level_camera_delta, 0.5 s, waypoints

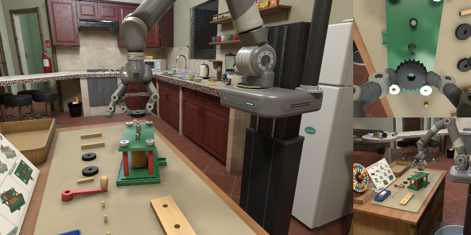R -142 190 797, 0 100 -1, -99 0 -12, 44, tips 0 -36 175, 30 95 176, 0 31 177, -30 97 176. Base. Camera 412, 0 26 96, 100 0 0

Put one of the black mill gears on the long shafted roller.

R503508475501501500485t500528490i500500500m500460483r500500500 B500500500
